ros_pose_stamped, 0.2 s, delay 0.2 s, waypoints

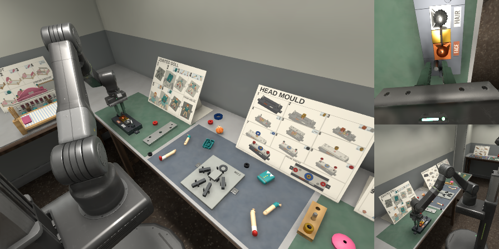R 394 511 56, 1 0 -100, -100 0 -1, 23. Base. Camera 35 -532 687, 50 62 -60, 72 -69 -11
pose: {position: {x: 0.3940, y: 0.5108, z: 0.0558}, orientation: {x: -0.706, y: 0.709, z: -0.004, w: 0.002}}
gripper: {position: 0.0227}
base: {forward: 0.0000, left: 0.0000, turn_left: 0.000}

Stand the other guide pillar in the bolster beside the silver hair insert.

pose: {position: {x: 0.3955, y: 0.5094, z: 0.0618}, orientation: {x: -0.706, y: 0.708, z: -0.002, w: -0.002}}
gripper: {position: 0.0277}
base: {forward: -0.0001, left: 0.0003, turn_left: 0.000}
